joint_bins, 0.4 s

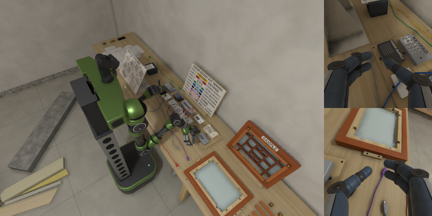R joints 7 -4 139 -21 -93 127, 416 -404 142, -4 -74 -67, -92 -22 31, 21, tips 0 -20 146, 12 19 146, -12 19 146. L joints -24 0 131 -35 -84 145, 499 223 148, 27 73 -63, 90 -43 -11, 22, tips 0 21 145, 12 -19 147, -12 -19 147. Torso joints 558. Base. Camera -102 -810 1360, 33 52 -79, 85 -53 0

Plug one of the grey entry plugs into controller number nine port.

87 86 141 103 146 163 43 128 128 128 128 128 128 128 128 128 163 105 130 151 159 115 46 128 128 128 128 128 128 128 128 128 128 128 128 128
